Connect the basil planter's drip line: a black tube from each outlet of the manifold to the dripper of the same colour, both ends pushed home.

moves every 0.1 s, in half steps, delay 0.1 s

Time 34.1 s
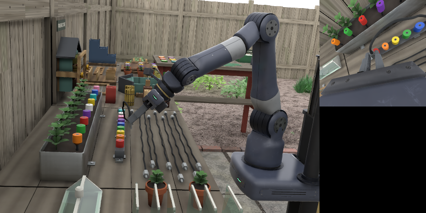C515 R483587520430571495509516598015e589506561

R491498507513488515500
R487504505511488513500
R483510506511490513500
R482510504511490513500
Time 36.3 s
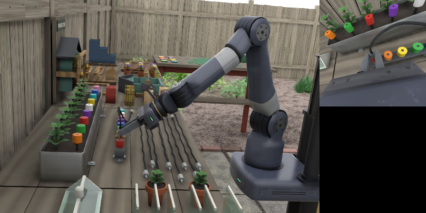C515 R475597519419558492491501600015e581510556

R500516502500500498500
R500514502
hold
hold
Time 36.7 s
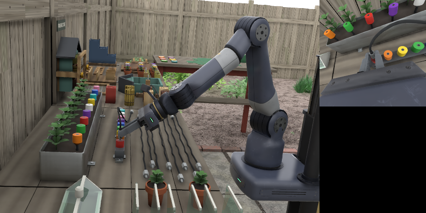C515 R476598519419558492491501600015e580510556

hold
R498514502500500496500
R498520502501500494500
R498526502501500494500
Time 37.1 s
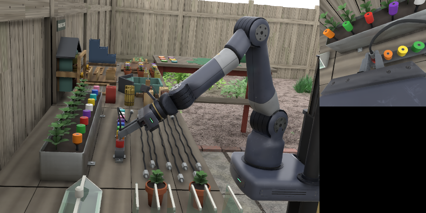C515 R475599519420559492491501600015e580510556

R498534502503500492500
R498540502
R498546502501500490500
R496552502501500488500
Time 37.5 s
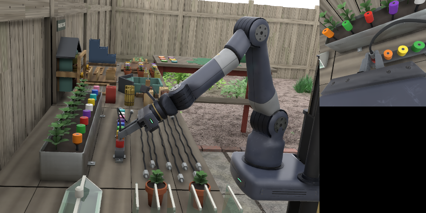C515 R475599519420559492491501600015e579510555

R496556502501500486500
hold
hold
R498538502501500490500
R498528502501500492500
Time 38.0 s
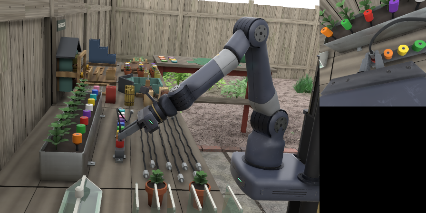C515 R475600519420560492491501600015e579511555

R498516502500500496500
R500508502500500498500
R500500502500500500500
R500496502
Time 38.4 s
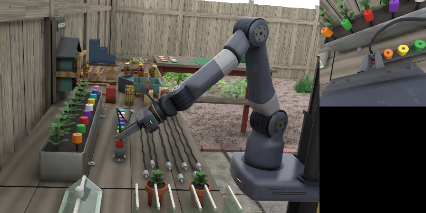C515 R475600519420559492491501600015e579511555

hold
hold
R500496502500500502514
hold
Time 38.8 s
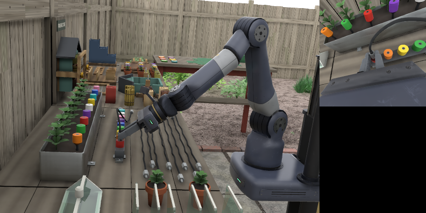C515 R475600519420559492491501600015e579510555

R502498502
R506500503
R508498503
R512494503
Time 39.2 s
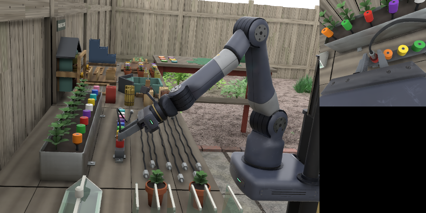C515 R476600519419559492491501600029e580510555

R528486505
R541476508500498500500
R552468521506494497500
R557466538511492489500
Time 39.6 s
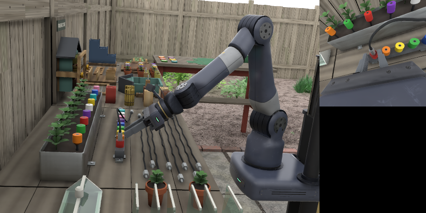C515 R481597520419559492490501600029e585508558

R539474550516488483500
R517486556520484482500
R505490557522482482500
R506488563524480478500
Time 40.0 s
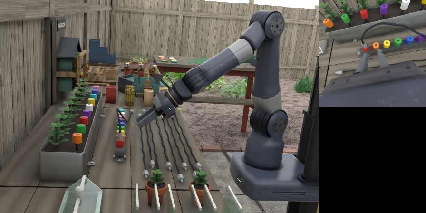C515 R489591531427568493480489597029e596504567

R505486573528478477500
R504486579531474475500
R504484587533472471500
R503484593535470469500
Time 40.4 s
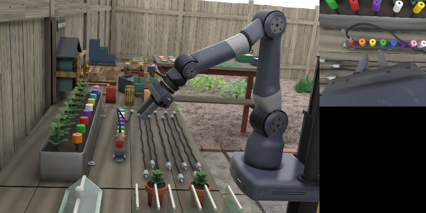C515 R490588548441581498461474588029e598503570

R501488595535472471500
R497490596537472471500
R495496596537472471500
R492500598537472471500
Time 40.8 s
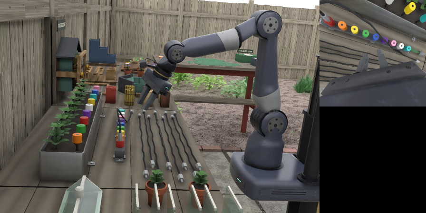C515 R490585566458590508440465572029e594504572

R491504596537472471500
R487510595537472471500
R485514595537472471500
R483518593537472471500
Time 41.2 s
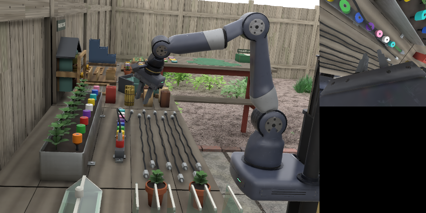C515 R487587589477593528417466543029e581508574

R481520593537474473500
R477522592537474473500
R477522592537472471500
R477524590537472471500
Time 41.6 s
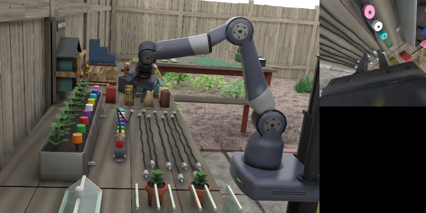C515 R482591610488586549404478516029e568514577

R475524590535474473500
R478530582530476477500
R483540571524482482500
R489542553517488490500
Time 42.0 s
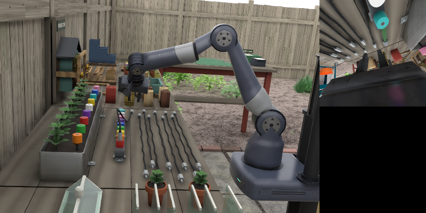C515 R478597627493576565400494496029e560519580

R493532531508494497500
R499520514
hold
hold
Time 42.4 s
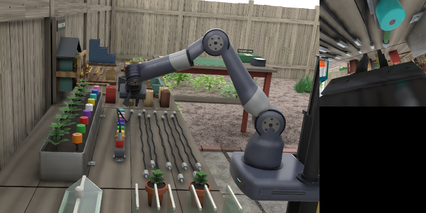C515 R476604634493571570400500491029e555523582

R502498500
hold
R501504506
R500512518
R497522532
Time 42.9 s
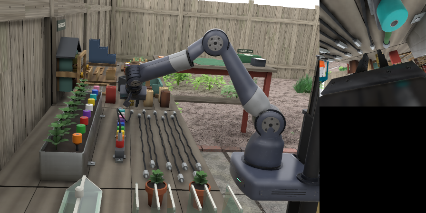C515 R476605635493571570400500491029e554524583

R496530540
R498534538
R499530530
R500526518
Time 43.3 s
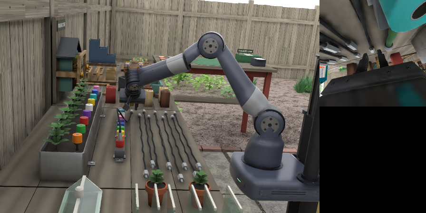C515 R475612643493571570400500491029e551528587

R501520510
R502512504
hold
hold
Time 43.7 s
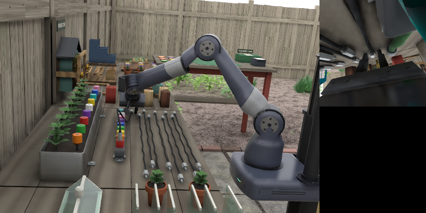C515 R475616645493571570400500491029e550529588

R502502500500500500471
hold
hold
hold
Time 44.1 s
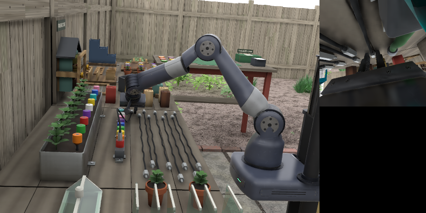C515 R476616645494571571400500491016e550529588

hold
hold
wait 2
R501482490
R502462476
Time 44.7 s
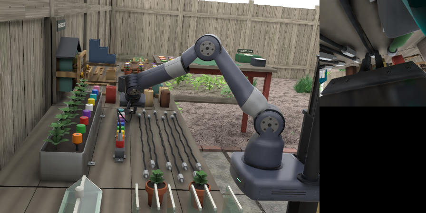C515 R476616645494571570400500491015e550529588

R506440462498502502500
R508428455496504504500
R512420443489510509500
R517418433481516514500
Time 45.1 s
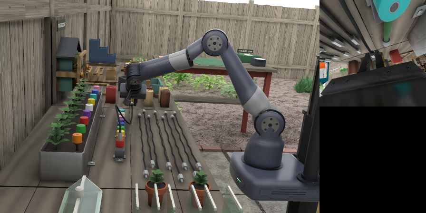C515 R476602637493572569400497493017e555523584

R519420428474522520500
R519426426467528525500
R519432426465530527500
R519430426465532527500
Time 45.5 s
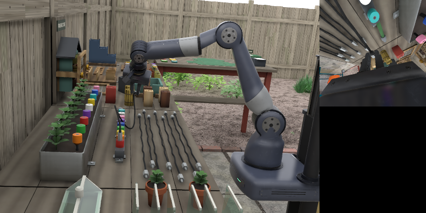C515 R480585621491584554403481513015e566515580

R517430425465532527500
R518430423465530527500
R516432423465530527500
R514432423465530525500
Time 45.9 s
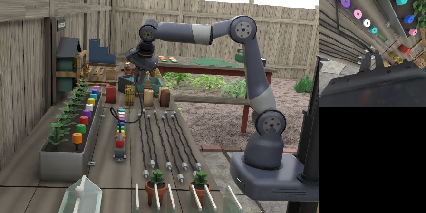C515 R484568602482593532417468545015e579508577

R506436420465530525500
R496440413465530527500
R487450406465532527500
R477456401465530527500
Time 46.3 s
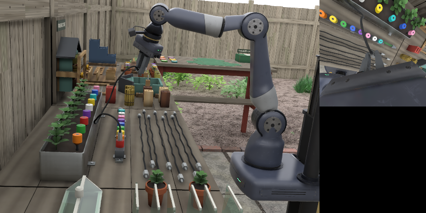C515 R483556585470594515434468568015e585506575

R464464394467530527500
R453474389467530527500
R445486386469528525500
R439490386470526523500
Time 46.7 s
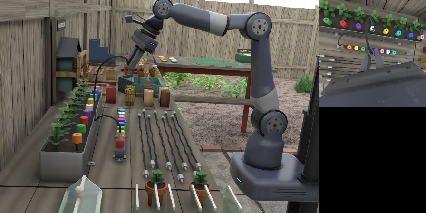C515 R475550561453588501458476588015e587506571

R437492385470526523500
R436492389472524523500
R438496391474524524500
R439506400474524524500
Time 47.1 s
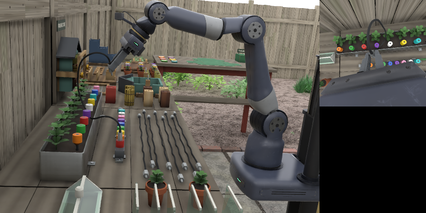C515 R459548533437577493481493598015e577510563

R449532427480518518500
R460558458489510511500
R472572483
R478572496
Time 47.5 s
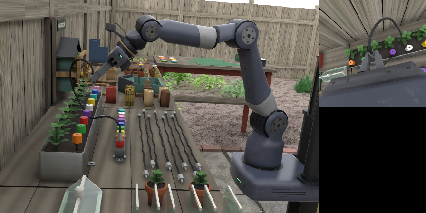C515 R450559521430571492490502599015e571514557

R482570502
R484568502500500500500
R488556501
R492542501
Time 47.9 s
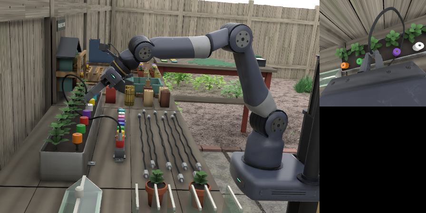C515 R446572521430570491490502599015e567516556

R496520502
R500506502
hold
R502498502
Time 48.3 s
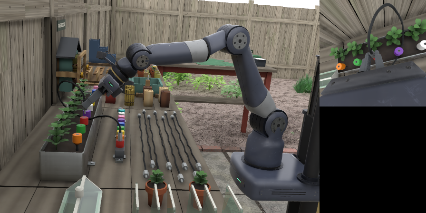C515 R445577521430570491490502599015e565518556

hold
hold
R499500506
R499504510500502500500
R499508508
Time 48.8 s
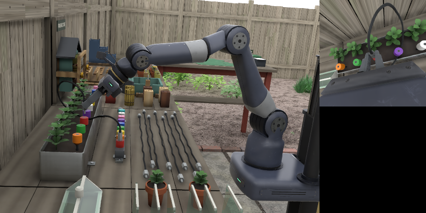C515 R445577521430570492490502599015e565518556

R502510504
R502510502
R502510502
R502510502
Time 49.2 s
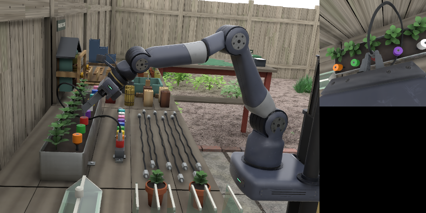C515 R445580522430570492491502600015e564518556

R502510502
R502510502
R502514502500500496500
hold
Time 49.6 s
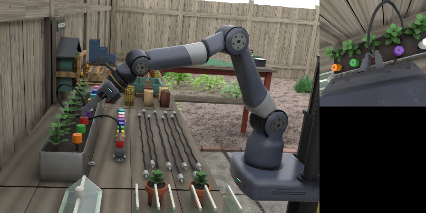C515 R445581522429570492491502600015e564519556

hold
R502520502501500494500
R502526502
R502532502501500492500
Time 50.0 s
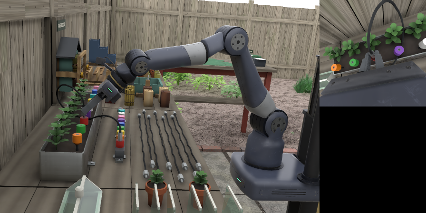C515 R445582522430571491491503600015e563519556

R502536502501500490500
R500544502503500488500
R500552502503500486500
R500558502
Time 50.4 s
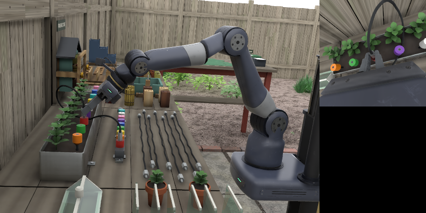C515 R445582522430571491490502599015e562519555

R500564502502500484500
R500564502
R500562502504502484500
R500550502503502488500
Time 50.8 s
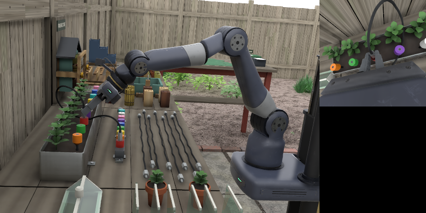C515 R445583522430571491490503600015e562520555

R500538502503500490500
R502524502501500492500
R502512502500500496500
R502506502
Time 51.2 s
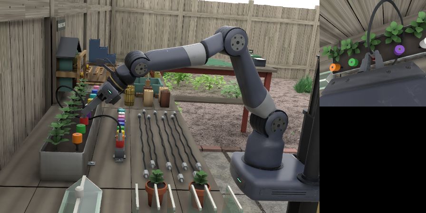C515 R445583522430571492490502600015e563519555

R502502502500500498500
R502500502
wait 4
R502502502
hold
hold
R502510502500500496500
R502518502501500494500
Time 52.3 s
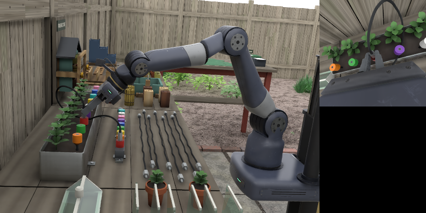C515 R445583522430571492490502600015e563519555

R502528502501500492500
R500536502501500490500
R500538502
hold
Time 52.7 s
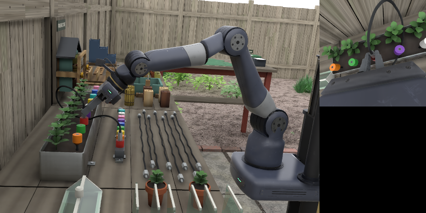C515 R445583522430571491490502599015e563519555

hold
R502528504504502496500
R502518502506502501500
R502514502504500498500
hold
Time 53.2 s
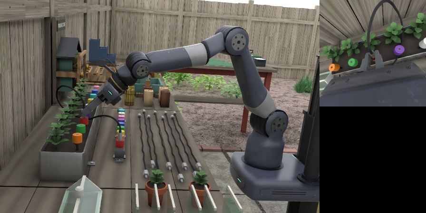C515 R445583522428569493491500600015e564519555

R502514502502500496500
hold
hold
R502520502
R502528502501500494500
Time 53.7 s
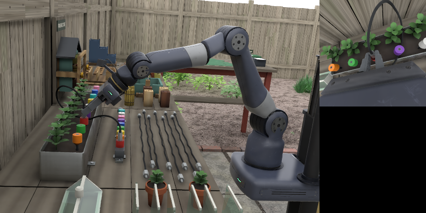C515 R445583522428569494491500600015e564519555

R502534502501500492500
R500542502503500488500
R500548502
R500554502503500486500
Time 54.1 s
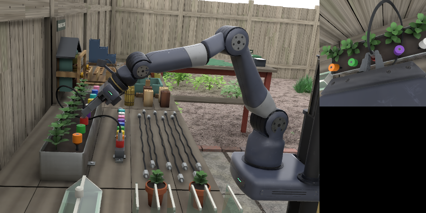C515 R445583522428569493491500600015e563519555

R500558502501500486500
R500562502502500484500
R500564502
R500562502
R500550502503500486500
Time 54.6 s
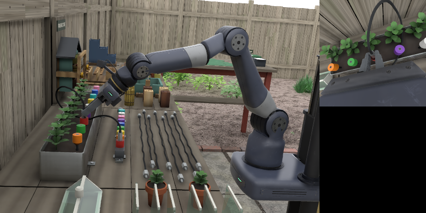C515 R445584522428569493490500600015e563519555

R500536502503500490500
R502522504501502494500
R502508504500502496500
R502502502502500498500
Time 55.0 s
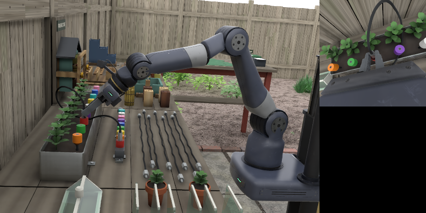C515 R445584522428569493491500600015e564519555

R502498502
R502496502500500500500
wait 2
R502498504500500500514
R502498504500500502500
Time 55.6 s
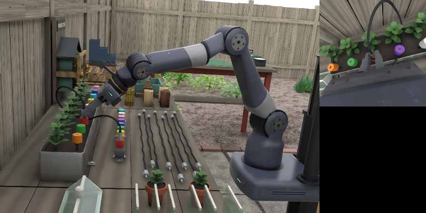C515 R445584522428569493490500600015e564519555

R504500502
R506500501
R508496501
R514492503
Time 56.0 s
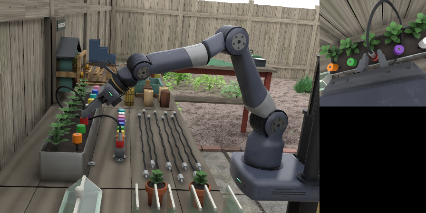C515 R445584522428569493490499600029e564518555

R528486505
R542476506
R558460508
R565446508
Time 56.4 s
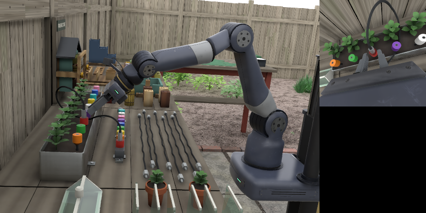C515 R451581522427569493490500600029e569515557

R567422509
R565408512502498496500
R565424536513488489500
R562456564524478480500
